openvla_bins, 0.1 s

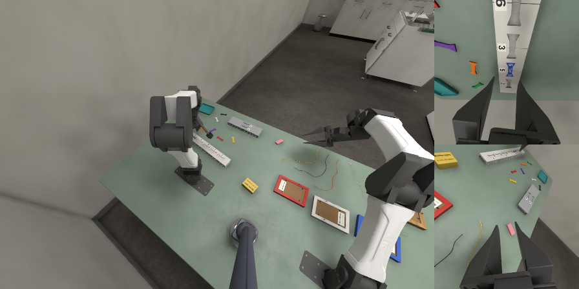R 383 -24 626, -76 10 65, -14 -99 -1, 30. L -126 -66 778, -26 32 91, -78 49 -40, 42. Camera 637, 0 -60 -80

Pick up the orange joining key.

127 131 127 134 129 117 101 129 127 128 123 136 137 197
